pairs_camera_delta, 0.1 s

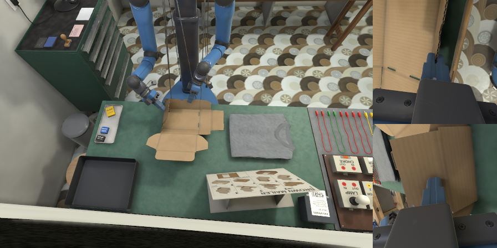R -139 -93 1152, 68 61 40, -66 27 70, 0. L 22 -149 1224, -33 75 57, 9 -58 81, 3. Base. Camera 1088, -6 -44 -90

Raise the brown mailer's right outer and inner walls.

R: position x=-33 y=-12 z=-15 rotation rx=+0.0 ry=-1.1 rz=+0.3 | L: position x=+0 y=+4 z=+2 rotation rx=+2.8 ry=+0.3 rz=-0.3 grip=-3 | base forward=+0 left=+0 turn_left=+0.0
